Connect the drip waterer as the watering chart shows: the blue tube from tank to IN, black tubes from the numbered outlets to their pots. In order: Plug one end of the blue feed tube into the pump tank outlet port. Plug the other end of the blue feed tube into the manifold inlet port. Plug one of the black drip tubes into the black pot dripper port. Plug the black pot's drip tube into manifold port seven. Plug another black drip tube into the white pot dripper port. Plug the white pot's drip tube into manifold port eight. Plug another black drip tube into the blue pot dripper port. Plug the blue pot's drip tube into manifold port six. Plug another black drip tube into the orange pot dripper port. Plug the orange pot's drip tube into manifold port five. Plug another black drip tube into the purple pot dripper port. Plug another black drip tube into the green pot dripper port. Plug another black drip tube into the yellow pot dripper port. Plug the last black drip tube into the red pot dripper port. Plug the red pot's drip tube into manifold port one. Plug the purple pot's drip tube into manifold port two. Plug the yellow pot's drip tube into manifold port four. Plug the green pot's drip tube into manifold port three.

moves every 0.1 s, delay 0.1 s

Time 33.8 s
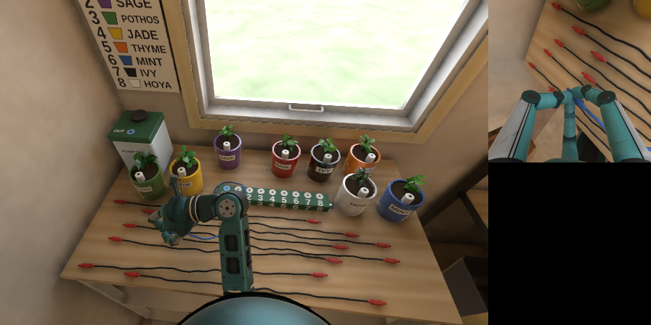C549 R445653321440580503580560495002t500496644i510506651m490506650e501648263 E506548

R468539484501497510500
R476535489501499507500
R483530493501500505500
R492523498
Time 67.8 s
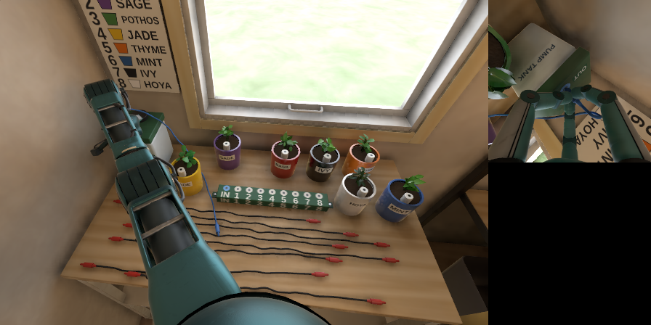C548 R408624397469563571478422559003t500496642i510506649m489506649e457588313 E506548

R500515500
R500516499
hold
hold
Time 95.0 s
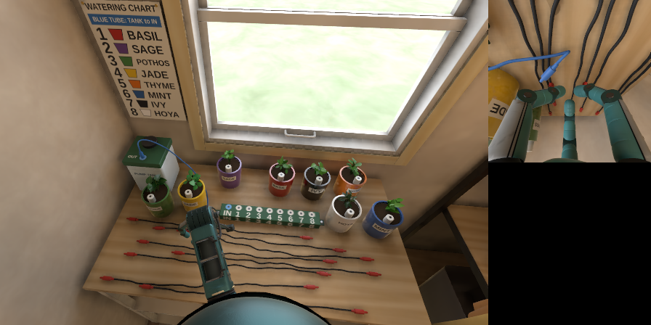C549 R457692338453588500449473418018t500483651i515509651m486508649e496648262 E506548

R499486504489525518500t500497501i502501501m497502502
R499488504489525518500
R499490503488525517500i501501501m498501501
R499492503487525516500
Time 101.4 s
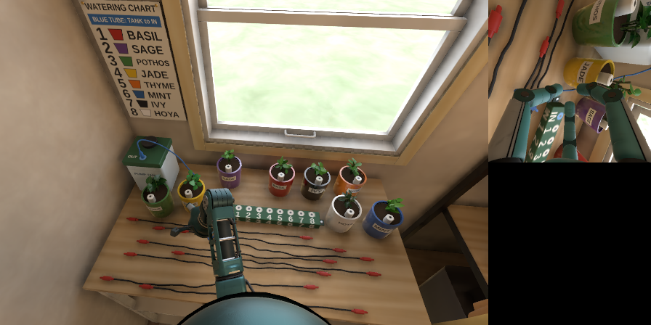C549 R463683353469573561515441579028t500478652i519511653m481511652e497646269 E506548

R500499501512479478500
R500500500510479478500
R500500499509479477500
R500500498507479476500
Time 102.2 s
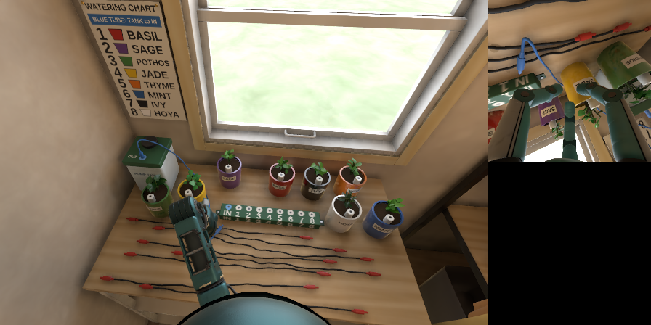C549 R463683352478574563431442544028t500478652i519511653m481511652e492646266 E506548

R501501496501480474500
R502501495500481474500
R502501494499481473500
R502501494498482473500
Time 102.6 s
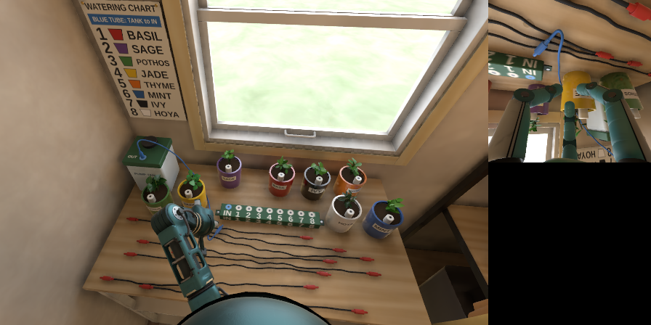C549 R464683350489580559405473518028t500478652i519511653m481511652e489646265 E506548

R502502494498482473500
R503503493497483473500
R503503492496483472500
R503504492495484472500
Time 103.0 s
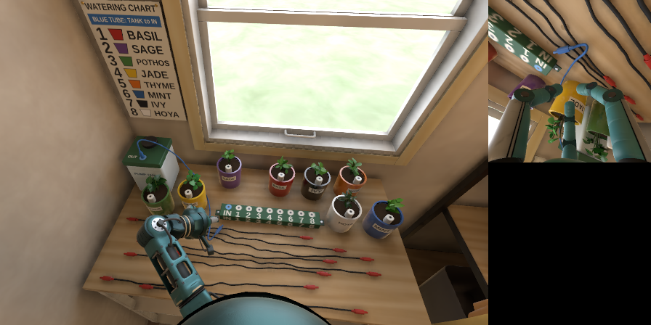C549 R466684348506583556401512492028t500478652i519511653m481511652e486646263 E506548

R503505492494484472500
R503507491493484472500
R503510491493485472500
R503513491493487474500
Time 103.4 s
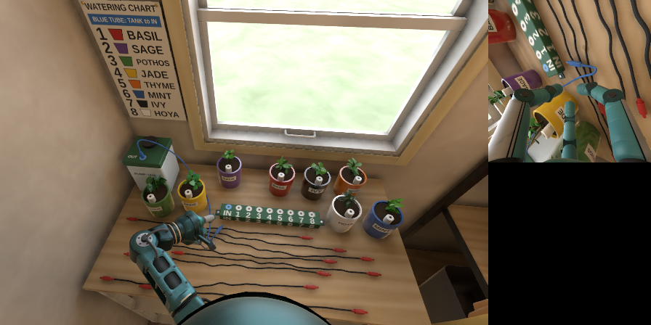C549 R467686344527581552419549467028t500478652i519511653m481511652e484646261 E506548

R503514492494488476500
R504516494495489481500
R504518496496492487500
R503517499
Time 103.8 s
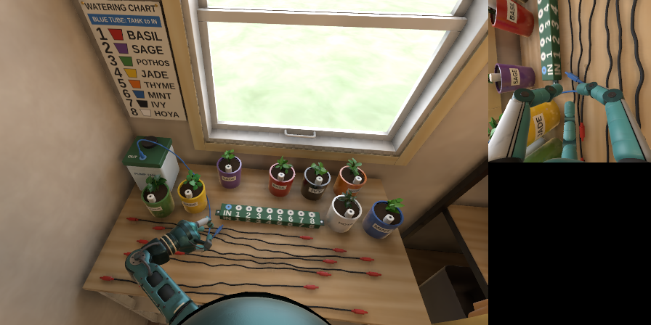C549 R469692341545573552447569450028t500478652i519511653m481511652e483646260 E506548

R502513502
R502508502
hold
R500500500
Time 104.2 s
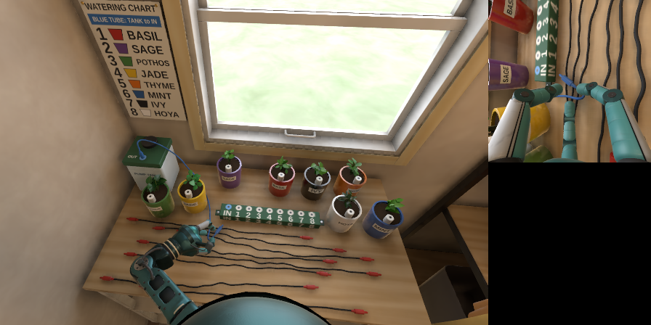C549 R471697341547571552452570447028t500478652i519511653m481511652e482645261 E506548

hold
hold
R505503504503496498500
R511507508507492495500
R515509509509490494500
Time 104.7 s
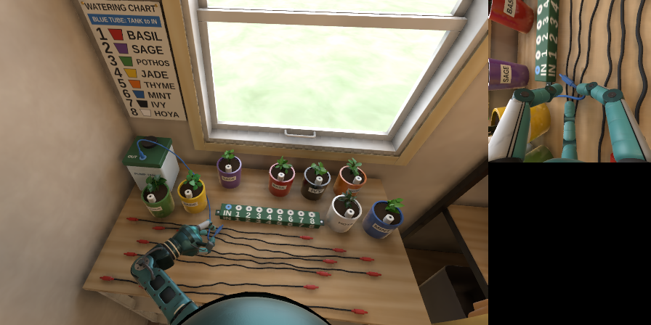C549 R471698342547570554454571447028t500478652i519511653m481511652e482646261 E506548

R514509509508490495500
R511510509505493497500
R507510509
R504508508
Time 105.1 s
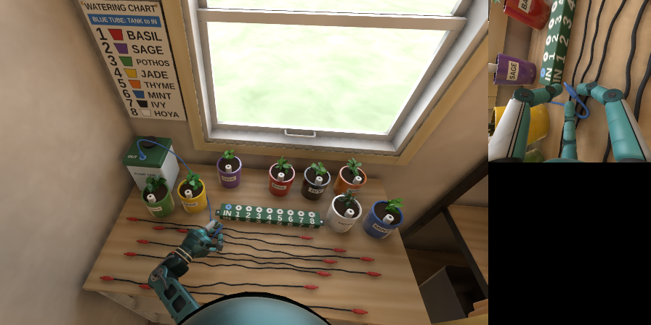C549 R477702346544561566466580450028t500478652i519511653m481511652e486647259 E506548

R503507505
hold
Rm498501502
R503504501499500499500
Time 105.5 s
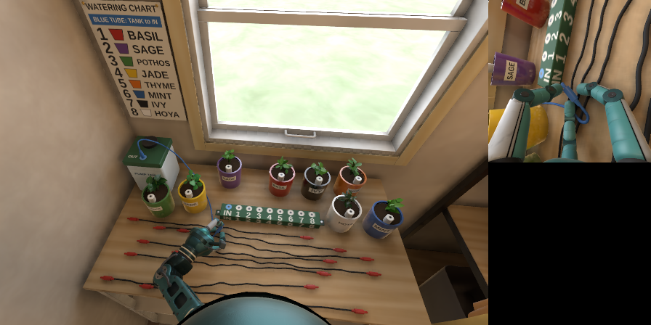C549 R478703349543560567466580450027t500478652i519511653m482510651e485646262 E506548

hold
Rm497502502
hold
Rt500502500i497499500m501500501
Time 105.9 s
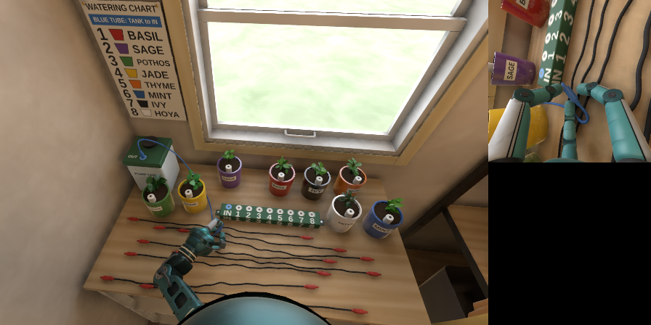C549 R477703349543560567466580450027t500478652i519511653m482510652e485646262 E506548

Rt500508500i493496500m506496500
Rt500505500i497498499m502499499
Rt500509496i488493494m512493494
Rt500519489i474485482m526485483
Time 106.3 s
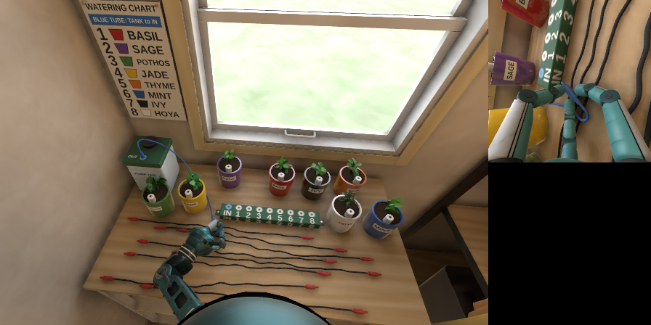C549 R477704349543560567466580450018t500484652i515509653m485508652e485646262 E506548

R502502499t500529481i464479469m536479470
Rt500525483i463479467m536479468
Rt500518487
Rt500512492
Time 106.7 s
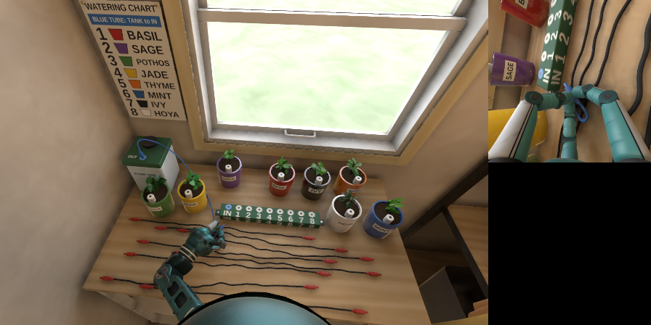C549 R478704348543560567466580450000t500501643i511507650m491505650e485646261 E506548

hold
hold
Rt500493500
Rt500490499
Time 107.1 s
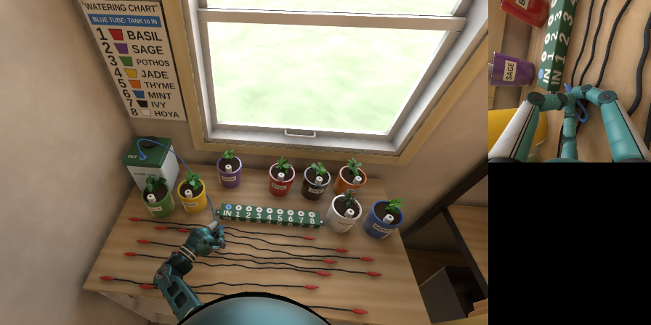C549 R478704348543560567467580450000t500501643i511506650m490506650e485646262 E506548

hold
Rt500498501i465480468
Rt500504501
hold
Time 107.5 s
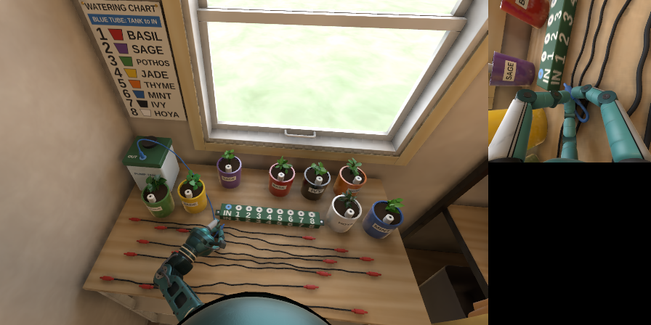C549 R478704348543560567467580450004t500493642i511506650m490506650e485646262 E506548

hold
hold
hold
R501496499
R500490499
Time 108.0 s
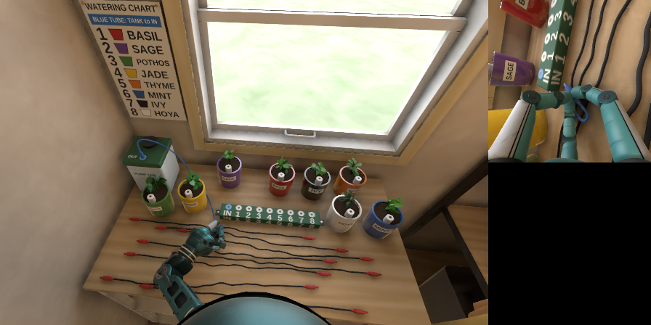C549 R478704348543560567467580450002t500496643i511506650m490506650e485646262 E506548

R499481498500501501500
R499473499501502504500
R501466501503506511500
R503463505505510519500
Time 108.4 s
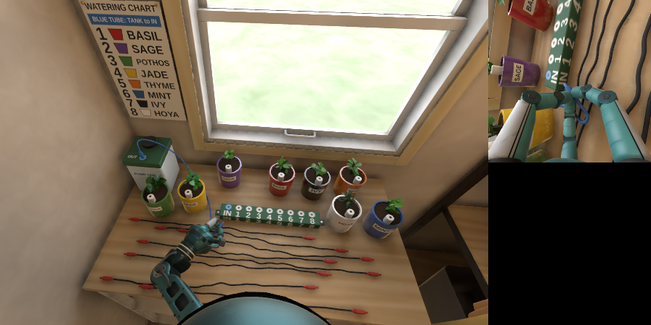C549 R477697348543561567464579451002t500496643i511506650m490506650e488648257 E506548

R504467507507512525500
R504474509507513528500
R504481509507514529500
R504485509507515530500
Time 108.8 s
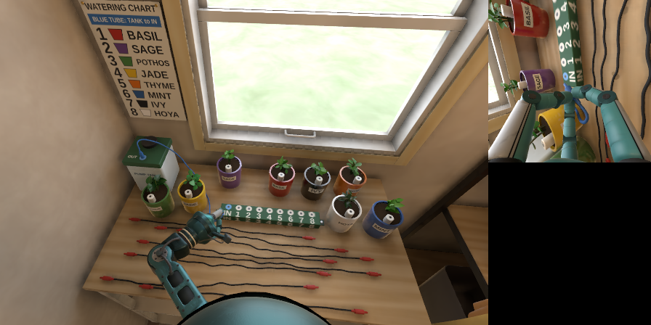C549 R479684350531568566433565465002t500496643i511506650m490506650e491648256 E506548

R504488509507516529500
R504490509506516528500
R504493509506516528500
R504494509505517528500
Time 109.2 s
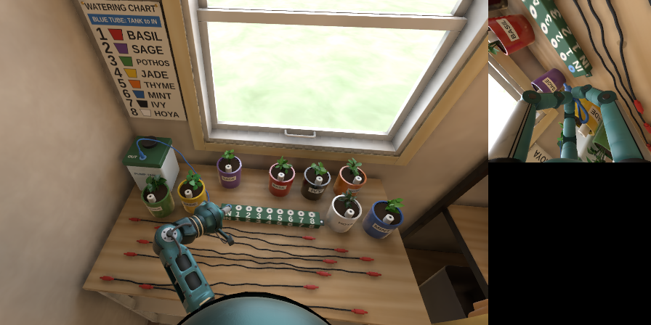C549 R480678354516572568406532488002t500496643i511506650m490506650e492648259 E506548

R504495510505517528500
R504496510505518527500
R505497509504518527500
R505497509503519527500
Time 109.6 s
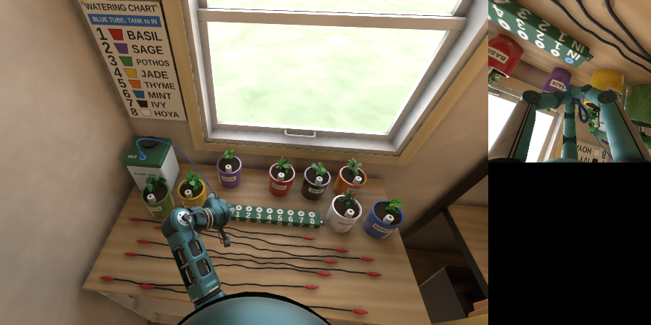C549 R481676358504570571401492514002t500496643i511506650m490506650e492647263 E506548

R505499509502519527500
R504500509501520526500
R505501508501520526500
R505502509500521525500
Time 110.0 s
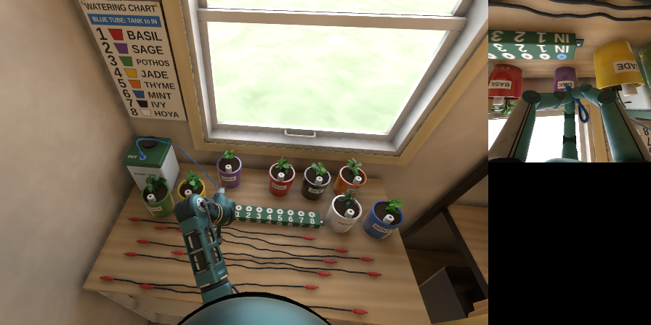C549 R483676362498568574419455539002t500496643i511506650m490506650e493646267 E506548

R506504508498521525500
R505507508497521524500
R505511508497520523500
R505514507497518520500
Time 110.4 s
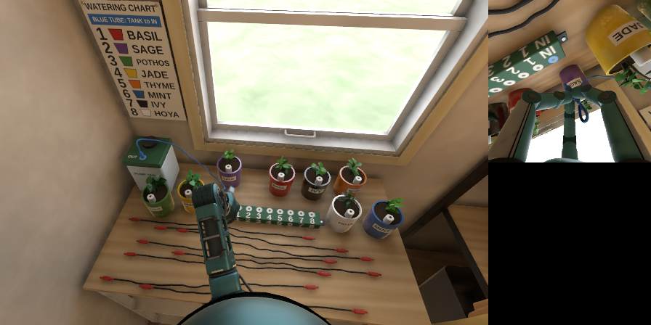C549 R485677366496567574455433559002t500496643i511506650m490506650e495645272 E506548

R504519505497514515500
R503524503497509510500
R501523501499504505500
R500517500
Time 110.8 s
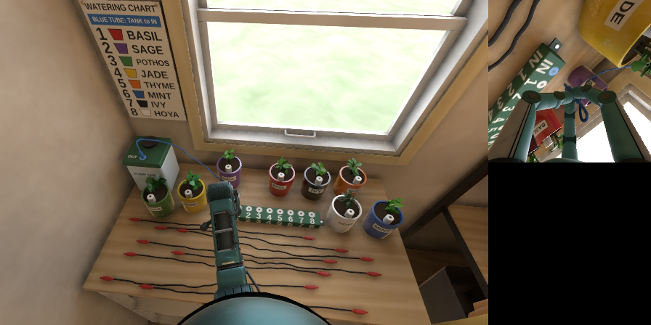C549 R487685368496570572485429568002t500496643i511506650m490506650e497644274 E506548

R500509499500500500500
R500503499
hold
hold
hold
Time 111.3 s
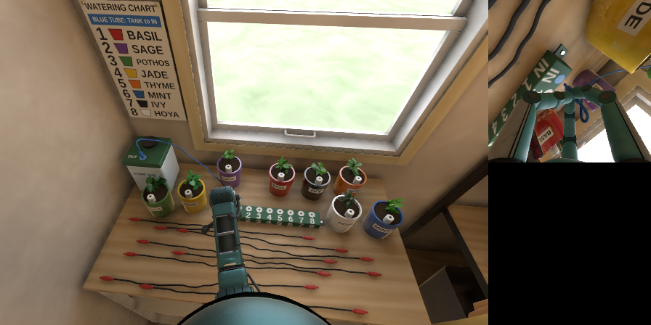C549 R487690368496570572487428569002t500496643i511506650m490506650e498644274 E506548

R500501500501500500500
R500503499502500501500
R500505498503501501500
R500505499503501501500
R500507499
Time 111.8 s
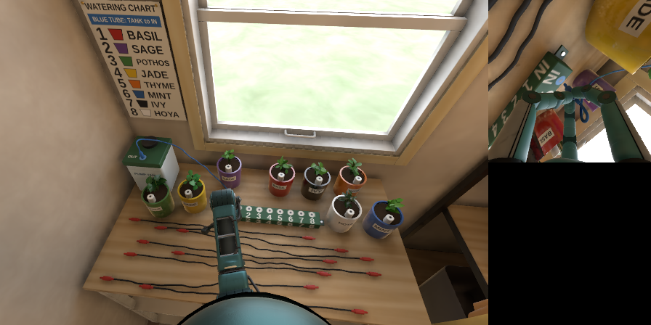C549 R487691367496568573488427567002t500496643i511506650m490506650e498645272 E506548

R500509499
R500509500
R500508500
R500506500
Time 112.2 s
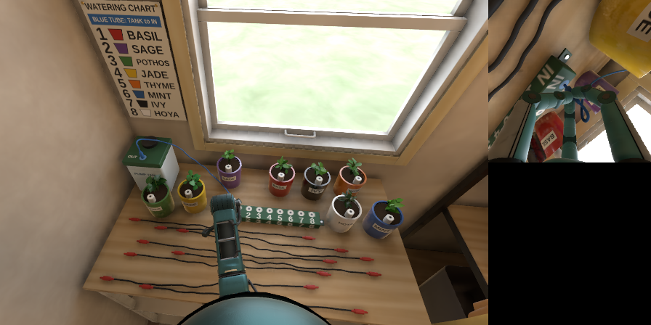C549 R487694367495566575488425566002t500496643i510506650m490506650e498645271 E506548

R500505500
hold
hold
R500508500
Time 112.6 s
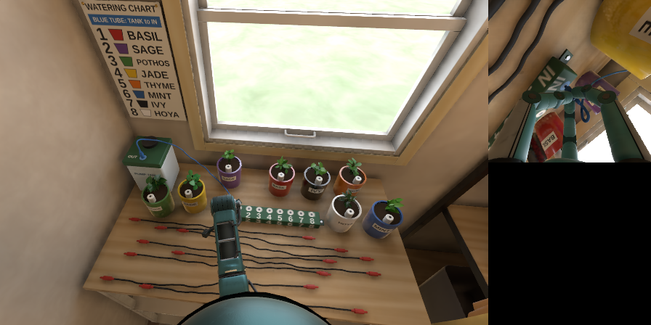C549 R487695368495566575489425565002t500496643i511506650m490506650e498645271 E506548

R500513500
R500515500
R500515499
R500512500
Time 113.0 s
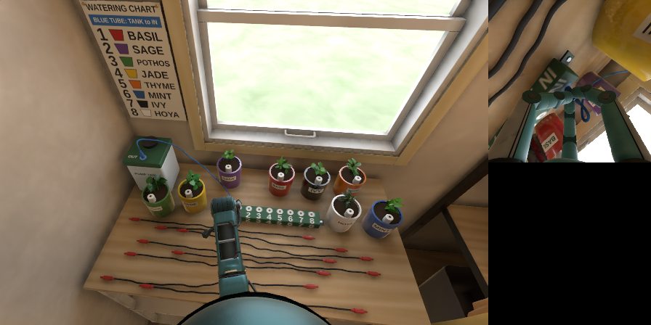C548 R487697369495565576489424565002t500496643i510506650m490506650e498645272 E506548

hold
hold
R500510499i472484478m528484478
R500507499i489494494m511494494
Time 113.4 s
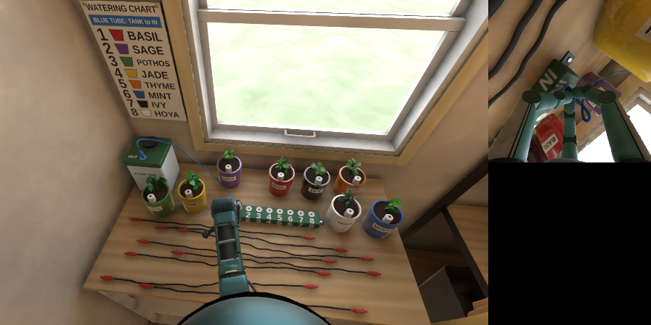C548 R487697369495565576489424564002t500496643i510506650m490506650e498645272 E506548

R500505499t500499500i500500501m500500501
R500503499t500498500i501501500m499501500
Ri502501500m499501500
R500500500t500497500i502501499m498501499
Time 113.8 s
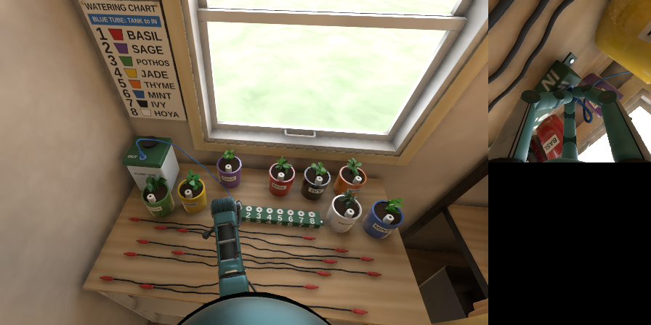C549 R487697367495566575489425566005t500495643i512507651m489507651e498645271 E506548

R500498497i502501500
R500495492t500499500i502501500m498501500
R500492487t500497503i503502501m496502501
R501488483t500492506i504502502m495503502
